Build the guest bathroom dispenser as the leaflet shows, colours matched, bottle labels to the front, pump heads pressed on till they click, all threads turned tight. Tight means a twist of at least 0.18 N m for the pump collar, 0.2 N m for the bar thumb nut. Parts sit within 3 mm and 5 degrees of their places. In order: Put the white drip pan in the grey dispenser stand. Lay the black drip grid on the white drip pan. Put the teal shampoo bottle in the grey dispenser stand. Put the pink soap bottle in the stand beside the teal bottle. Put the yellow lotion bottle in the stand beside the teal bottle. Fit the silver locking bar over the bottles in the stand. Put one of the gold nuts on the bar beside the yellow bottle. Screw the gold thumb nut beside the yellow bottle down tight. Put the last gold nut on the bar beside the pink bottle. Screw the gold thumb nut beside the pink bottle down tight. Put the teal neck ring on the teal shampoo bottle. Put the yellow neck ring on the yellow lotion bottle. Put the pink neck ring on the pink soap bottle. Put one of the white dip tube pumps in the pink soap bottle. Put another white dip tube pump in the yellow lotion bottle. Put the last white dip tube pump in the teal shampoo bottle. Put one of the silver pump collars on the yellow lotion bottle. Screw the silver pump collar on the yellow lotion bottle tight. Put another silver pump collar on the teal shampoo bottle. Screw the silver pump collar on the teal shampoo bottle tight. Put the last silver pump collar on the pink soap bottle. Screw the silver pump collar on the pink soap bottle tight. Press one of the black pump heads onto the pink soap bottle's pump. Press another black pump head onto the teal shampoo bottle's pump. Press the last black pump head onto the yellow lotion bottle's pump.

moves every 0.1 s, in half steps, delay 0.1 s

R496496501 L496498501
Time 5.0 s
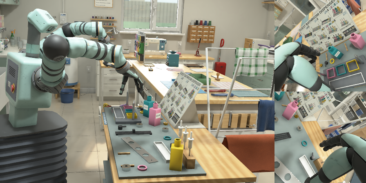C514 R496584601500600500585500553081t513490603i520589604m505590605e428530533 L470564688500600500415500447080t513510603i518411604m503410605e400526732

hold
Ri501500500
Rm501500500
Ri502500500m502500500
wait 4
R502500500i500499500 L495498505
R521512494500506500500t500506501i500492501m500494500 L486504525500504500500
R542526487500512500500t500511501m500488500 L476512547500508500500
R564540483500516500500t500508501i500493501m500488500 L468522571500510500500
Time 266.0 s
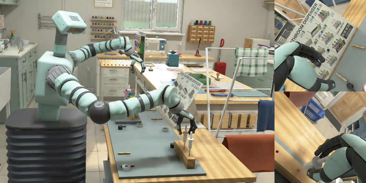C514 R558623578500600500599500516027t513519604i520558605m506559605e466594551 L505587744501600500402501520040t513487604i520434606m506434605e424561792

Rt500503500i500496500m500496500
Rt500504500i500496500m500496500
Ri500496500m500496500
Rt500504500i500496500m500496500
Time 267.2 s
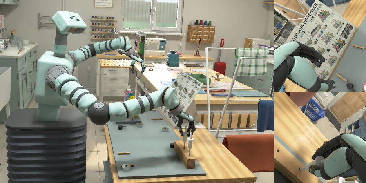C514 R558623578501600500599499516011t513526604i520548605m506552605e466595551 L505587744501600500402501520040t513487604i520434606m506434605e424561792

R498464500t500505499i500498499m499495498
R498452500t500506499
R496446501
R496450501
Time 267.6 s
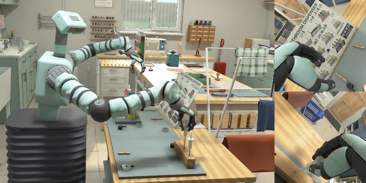C514 R558616578501600500599499515010t513527604i520548604m505552605e467591550 L505587744501600500402501520040t513487604i520434606m506434605e424561792

R498458500t499506498m500495498
R498474500t499506498i500498500m500494498
R498490500
hold
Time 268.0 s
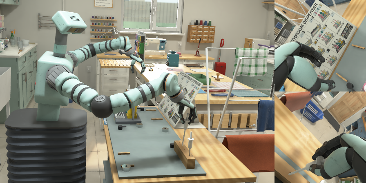C514 R558609578500600500599500516009t513528604i520547605m505551605e468587550 L505587744501600500402501520040t513487604i520434606m506434605e424561792

R498496500t500507498i499498499
R496494503
R488488522
R475480545
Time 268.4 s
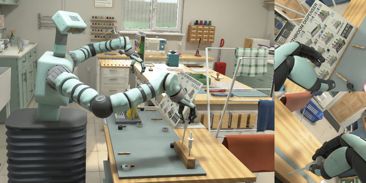C514 R558608579500600500599500515009t513528604i519547604m505551605e469587551 L505587744501600500402501520040t513487604i520434606m506434605e424561792

R467476567498500498500t499508498i500498499m500493497
R462476582
R457478589500500498500
R455478593
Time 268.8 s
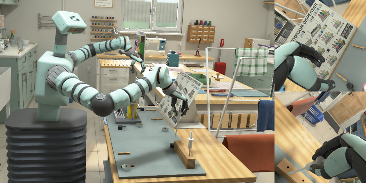C514 R550604594502600499599498515009t513528604i520547604m505551605e469586550 L505587744501600500402501520040t513487604i520434606m506434605e424561792

R457476593500500500500e527496526
R457476593500500500500e532496533
R455478593
R455478593500500498500
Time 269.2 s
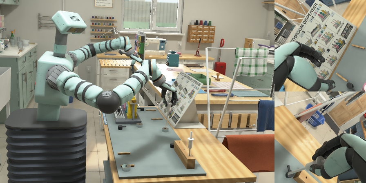C514 R541600614503600498599497515009t512528604i520547604m505551605e474584555 L505587744501600500402501520040t513487604i520434606m506434605e425561792

R457476591
R457476591
R455478591500498500500
R455478591500498498500
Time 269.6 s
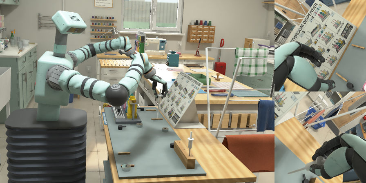C514 R531595635504600498599496515009t512528604i520547604m505551605e482579565 L505587744501600500402501520040t513487604i520434606m506434605e424561792

R457476591500500498500e537472571
R457476591e536470577
R455478591500500500500e530464578
R457478591500500498500e524460581
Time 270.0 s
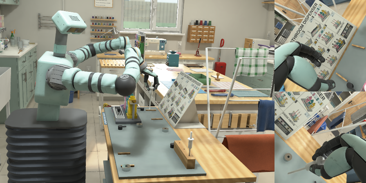C514 R521591655505600497599495515009t512528604i520546604m505551605e489572580 L505587744501600500402501520040t513487604i520434606m506434605e424561792

R457474591e517456586
R455476589500498498500e511460587
R455476589e505462586
R457478589e498464592
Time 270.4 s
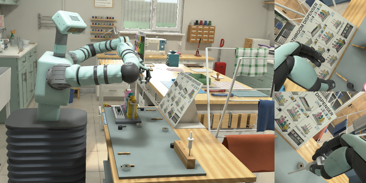C514 R512586676507600496599494515009t512528604i520546604m505551605e493561599 L505587744501600500402501520040t513487604i520434606m506434605e424561792

R459478588500500498500e491468591
R458478584e485468588
R460480576502500498500e482476580
R468486560e483488564
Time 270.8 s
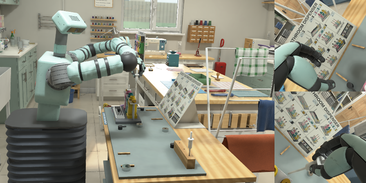C514 R502582698508600495599493515009t512528604i520546604m505551605e489551623 L505587744501600500402501520040t513487604i520434606m506434605e425561792

R480502536e490502538
R490518512e499518518
R496514501
R499502496
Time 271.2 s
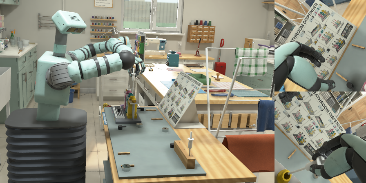C514 R499584703508600495599493515009t512528604i520546604m505551605e488551628 L505587744501600500402501520040t513487604i520434606m506434605e425561792

hold
hold
hold
hold
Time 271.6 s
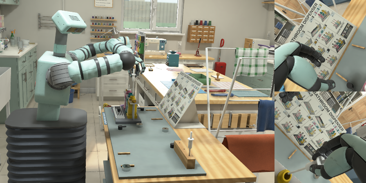C514 R499584703508600496599492515009t512528604i520546604m505551605e488552628 L505587744501600500402501520040t513487604i520434606m506434605e424561792

hold
R499498494
hold
hold
Ri500499500m500492496
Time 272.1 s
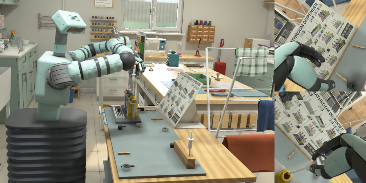C514 R499584702508600496599493515009t512528604i520546604m505551605e488552628 L505587744501600500402501520040t513487604i520434606m506434605e425561792

hold
R495504497498500498500
R491518497494500499500
R492534499
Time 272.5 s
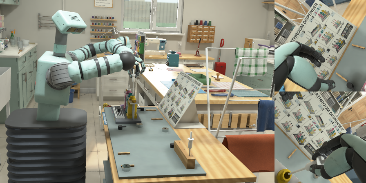C514 R499586702509599494599492515009t512527604i520547604m506551605e488552628 L505587744501600500402501520040t513487604i520434606m506434605e425561792

R496546499
R499556496e508548501
R497558496e508554501
R497554496
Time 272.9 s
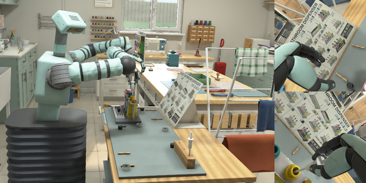C514 R498599702509599493599493515009t512527604i520547604m506551605e489561629 L505587744501600500402501520040t513487604i520434606m506434605e425561792

R497544496
R498534498
R498524498
R497520496
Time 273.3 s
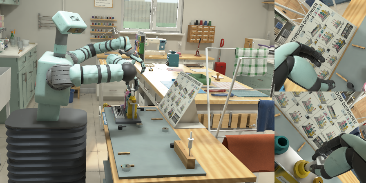C514 R498607702509599493599493515009t512527604i520547604m506551605e490566629 L505587744501600500402501520040t513487604i520434606m506434605e425561792

R497522496
R498520498
R498510498
hold
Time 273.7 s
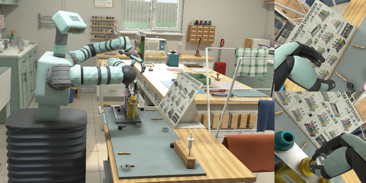C514 R498612702509599493599493515009t512527604i520547604m506551605e490570629 L505587744501600500402501520040t513487604i520434606m506434605e425561792

R497498496
hold
hold
Rt500506498m499494497
Rt500502499i500499500m500498499
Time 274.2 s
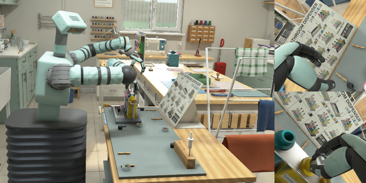C514 R498612702509599493599493515009t512527604i520547604m506551605e490570629 L505587744501600500402501520040t513487604i520434606m506434605e425561792

R498498498t500499500i500501500m500501500
Rt500499500i500502500
Rt500498500i500503500m500502500
Rt500497500i500503500m500502500
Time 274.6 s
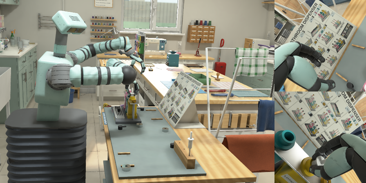C514 R498613702509599493599493515012t512526604i520548604m506553605e490570629 L505587744501600500402501520040t513487604i520434606m506434605e425561792

Rt500494500i500508500m500506500
Rt500489500i500514501m500510500
Rt500489500i500515501m500512500
hold
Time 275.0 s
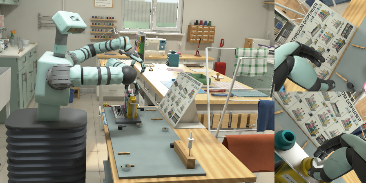C514 R498613702509599493599493515029t512518604i520558605m506560605e490570629 L505587744501600500402501520040t513487604i520434606m506434605e425561792

Ri500506500
hold
hold
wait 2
R499500496
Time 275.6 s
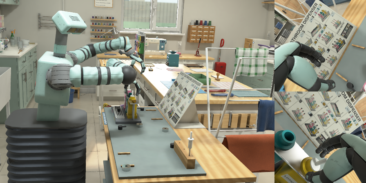C514 R498613702509599493599493515042t512512604i520567605m506567605e490570629 L505587744501600500402501520040t513487604i520434606m506434605e425561792

R499502496
R498502498
R496502499
hold
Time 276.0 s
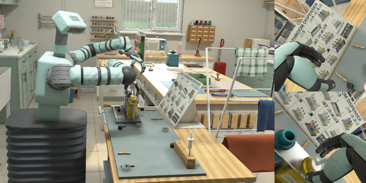C514 R498614702509599493599493515042t512512604i520567605m506567605e490571629 L505587744501600500402501520040t513487604i520434606m506434605e425561792

R497492496 L498496500
R497470496e500490500 L495496517
R499448494e500474498 L492498536
R504450479e503472483 L490498546
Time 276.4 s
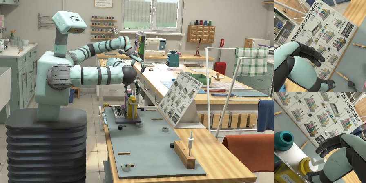C514 R498610702509599493599493515042t512512604i520567605m506567605e490570629 L505587747501600500402501520040t513487604i520434606m506434605e423561792

R511462459e510484462 L491496550500498500500
R525482435e515502436 L493498542
R535496413500500502500e515516414 L495498527
R540500402e509522403 L498496513
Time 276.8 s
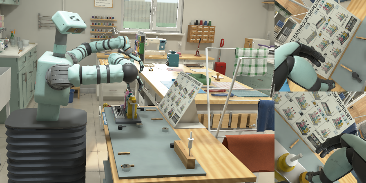C514 R503604692509599493598492516042t512512604i520567605m506567605e492566620 L503587757501600499402501519040t513487604i520434606m506434605e416560794

R539500400502502502500e503526400
R537502400e495530399
R537502400500500502500e487530401
R538500402500500502500e479528404
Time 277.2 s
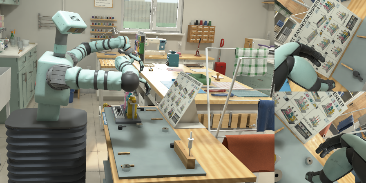C514 R512604670507600495599493515042t512512604i520567605m506567605e493571597 L503587758501600500402501519040t513487604i520434606m506434605e415559794

R538502402e474528409
R539502400500500502500
R539502400
R539500400500502502500
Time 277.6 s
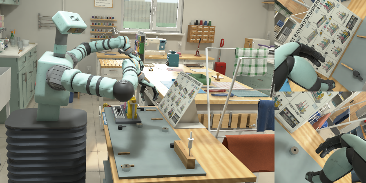C514 R522605649506600496599495516042t512512604i520567605m506567605e488577576 L503587758501600500402501519040t513487604i520434606m506434605e415559794

R537502400500502502500
R538502402500500502500
R540500402502500502500
R539500400
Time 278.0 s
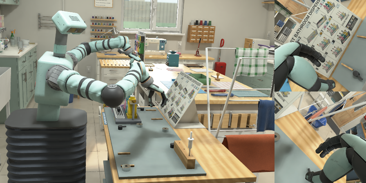C514 R532606624504600497599497515042t512512604i520567605m506567605e475579556 L503587758501600500402501519040t513487604i520434606m506434605e415559794

R538502402e458506459
R538502402500500502500e464506468
R540502402
R540502402502502502500
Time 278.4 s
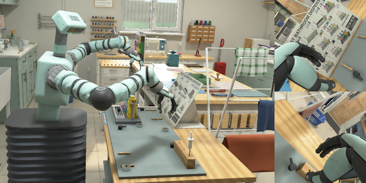C514 R540607605502600498599498515042t512512604i520567605m506567605e468579549 L503587758501600500402501519040t513487604i520434606m506434605e415559794

R538502402
R538500402500500500500
R538500402500500500500
R538502404500500500500
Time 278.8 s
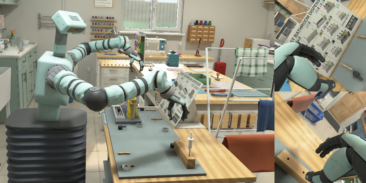C514 R550608583501600499599499515042t512512604i520567605m506567605e463578544 L503587758501600500402501519040t513487604i520434606m506434605e415559794

R536500406500500500500
R532500417
R527504432500500500500
R515514459
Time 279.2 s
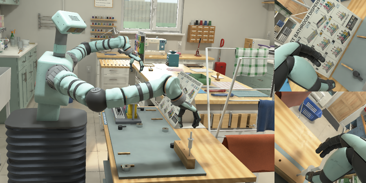C514 R558609564500600500599500515042t512512604i520567605m506567605e464579545 L503587758501600500402501519040t513487604i520434606m506434605e415559794

R505520485
R500514498
hold
hold
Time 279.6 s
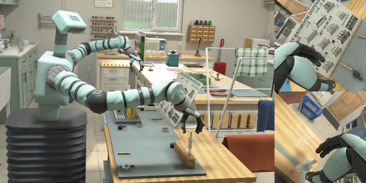C514 R560613560500600500599500515042t512512604i520567605m506567605e465581547 L503587758501600500402501519040t513487604i520434606m506434605e415559794

hold
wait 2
R498496502
R497496505
hold
